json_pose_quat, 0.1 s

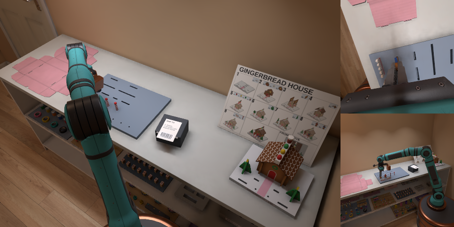R 675 458 79, 4 13 -99, 95 -31 0, 5. Camera -227 -277 959, 66 21 -72, 25 -97 -5
{"arm": {"position": [0.675, 0.458, 0.079], "rotation": [0.039, -0.807, -0.586, -0.055], "gripper": 0.005}}

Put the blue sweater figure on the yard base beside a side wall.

{"arm": {"position": [0.668, 0.439, 0.132], "gripper": 0.000}}
